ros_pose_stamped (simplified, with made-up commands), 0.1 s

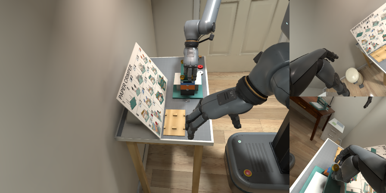R 497 -43 945, 1 -1 -100, 16 99 -1, 31, tips 17 23 124, 26 70 125, 6 71 125, -13 40 67. L 479 427 1158, 0 0 -100, -100 -1 0, 96, tips 17 13 122, 29 -106 123, 6 -107 125, -18 -107 121. Base. Camera 564 774 1609, 17 -70 -69, -99 -10 -14
right_pose: {position: {x: 0.4969, y: -0.0430, z: 0.9450}, orientation: {x: 0.081, y: 0.997, z: -0.005, w: 0.003}}
right_gripper: {position: 0.0306}
right_thumb: {thumb_x: 0.0167, thumb_y: 0.0233, thumb_z: 0.1239}
right_index: {index_x: 0.0256, index_y: 0.0701, index_z: 0.1246}
right_middle: {middle_x: 0.0056, middle_y: 0.0706, middle_z: 0.1251}
right_ring: {ring_x: -0.0131, ring_y: 0.0402, ring_z: 0.0665}
left_pose: {position: {x: 0.4788, y: 0.4272, z: 1.1580}, orientation: {x: 0.711, y: -0.703, z: 0.001, w: 0.002}}
left_gripper: {position: 0.0960}
left_thumb: {thumb_x: 0.0169, thumb_y: 0.0127, thumb_z: 0.1220}
left_index: {index_x: 0.0291, index_y: -0.1060, index_z: 0.1235}
left_middle: {middle_x: 0.0056, middle_y: -0.1069, middle_z: 0.1246}
left_ring: {ring_x: -0.0180, ring_y: -0.1070, ring_z: 0.1210}
base: {forward: 0.0000, left: 0.0000, turn_left: 0.000}

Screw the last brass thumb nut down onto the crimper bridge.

right_pose: {position: {x: 0.4962, y: -0.0427, z: 0.9480}, orientation: {x: -0.085, y: 0.996, z: -0.035, w: 0.006}}
right_thumb: {thumb_x: 0.0168, thumb_y: 0.0234, thumb_z: 0.1239}
right_index: {index_x: 0.0261, index_y: 0.0701, index_z: 0.1246}
right_middle: {middle_x: 0.0056, middle_y: 0.0708, middle_z: 0.1251}
right_ring: {ring_x: -0.0133, ring_y: 0.0402, ring_z: 0.0662}
left_pose: {position: {x: 0.4789, y: 0.4271, z: 1.1582}, orientation: {x: 0.711, y: -0.703, z: 0.001, w: 0.002}}
